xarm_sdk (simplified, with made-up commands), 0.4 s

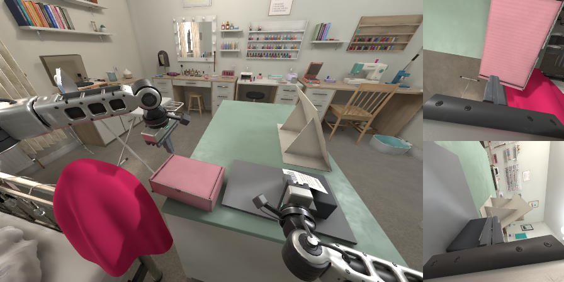R 472 -118 114, 99 -4 -13, 13 0 99, 0. L 470 276 149, 21 -2 -98, -98 7 -21, 0. Base. Head 16 34. Camera 125 24 454, 80 23 -56, 27 -96 0
right.set_servo_cartesian([472.1, -118.1, 114.4, 97.2, 0.3, 87.7])
right.set_gripper_position(0)
left.set_servo_cartesian([469.9, 276.3, 149.0, -167.9, -0.1, -94.3])
left.set_gripper_position(0)
base.move(0.0, 0.0, 0.0)
head.move(15.9, 34.0)

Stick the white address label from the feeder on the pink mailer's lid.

right.set_servo_cartesian([472.2, -133.4, 167.1, 97.2, 0.3, 87.8])
